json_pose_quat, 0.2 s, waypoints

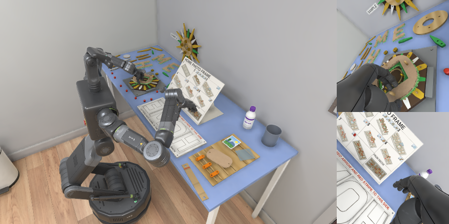R 432 -259 217, 0 0 -100, 94 34 0, 96, tips 15 -12 123, 21 106 124, 4 106 125, -13 107 122, -28 104 102. L 380 356 91, 5 7 -100, -70 -71 -9, 25, tips 15 -27 124, 24 -67 125, 6 -67 125, -10 -43 56, -22 -42 51. Base. Camera -61 -1086 1068, 32 68 -66, 90 -43 0
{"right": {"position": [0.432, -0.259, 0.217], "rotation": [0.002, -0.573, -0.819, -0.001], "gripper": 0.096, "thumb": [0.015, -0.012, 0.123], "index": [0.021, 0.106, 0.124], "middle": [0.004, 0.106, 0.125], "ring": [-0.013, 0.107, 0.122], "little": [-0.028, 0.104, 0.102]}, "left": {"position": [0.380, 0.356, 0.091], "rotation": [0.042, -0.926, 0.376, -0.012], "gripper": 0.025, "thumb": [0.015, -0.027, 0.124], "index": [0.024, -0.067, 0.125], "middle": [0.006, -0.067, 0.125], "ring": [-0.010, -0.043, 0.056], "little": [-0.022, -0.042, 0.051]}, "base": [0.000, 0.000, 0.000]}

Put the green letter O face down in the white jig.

{"left": {"position": [0.382, 0.311, 0.092], "rotation": [0.036, -0.869, 0.493, -0.022], "gripper": 0.010, "thumb": [0.017, -0.044, 0.119], "index": [0.023, -0.058, 0.123], "middle": [0.006, -0.058, 0.122]}}
